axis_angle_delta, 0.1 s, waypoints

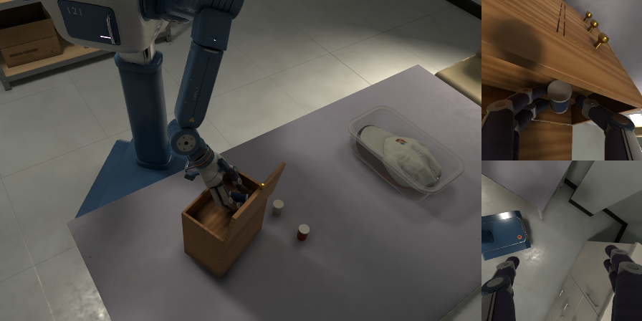R 539 -231 483, 25 18 -95, 95 -21 21, 126, tips 0 -75 146, 12 74 147, -12 74 147. L 482 491 188, 0 59 -81, -100 -1 0, 43, tips 0 29 146, 12 -33 147, -12 -28 147. Camera 1106 563 1060, -65 -7 -76, -19 98 7

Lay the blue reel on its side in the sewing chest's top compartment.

right position: 0.0 0.0 0.0; rotation: 0.00 -0.63 -0.78 0.1
left position: 0.1 -0.1 0.2; rotation: 0.07 0.96 0.25 0.5; gripper: 4.4; thumb: 0.0 0.1 0.0; index: 0.0 -0.3 0.0; middle: 0.0 0.0 0.0
